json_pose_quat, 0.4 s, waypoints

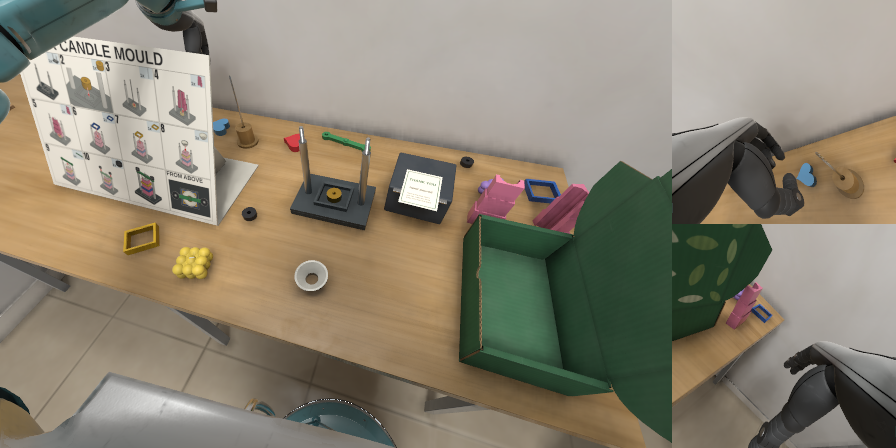R 429 -489 90, 0 0 -100, 100 0 0, 96, tips 15 -12 123, 21 106 124, 4 106 125. L 698 412 179, 0 0 -100, -92 -38 1, 13, tips 17 -26 107, 18 -65 108, 6 -44 74. Base. Head 12 54. Camera 172 16 455, 58 13 -81, 22 -98 0
{"right": {"position": [0.429, -0.489, 0.090], "rotation": [0.000, 0.707, 0.707, 0.000], "gripper": 0.096, "thumb": [0.015, -0.012, 0.123], "index": [0.021, 0.106, 0.124], "middle": [0.004, 0.106, 0.125]}, "left": {"position": [0.698, 0.412, 0.179], "rotation": [0.003, 0.832, -0.555, 0.000], "gripper": 0.013, "thumb": [0.017, -0.026, 0.107], "index": [0.018, -0.065, 0.108], "middle": [0.006, -0.044, 0.074]}, "base": [0.000, 0.000, 0.000], "head": [0.217, 0.939]}

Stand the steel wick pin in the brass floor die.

{"right": {"rotation": [-0.001, 0.707, 0.707, 0.000]}, "left": {"position": [0.708, 0.388, 0.169], "gripper": 0.008, "thumb": [0.017, -0.030, 0.107], "index": [0.018, -0.062, 0.107], "middle": [0.006, -0.044, 0.073]}}
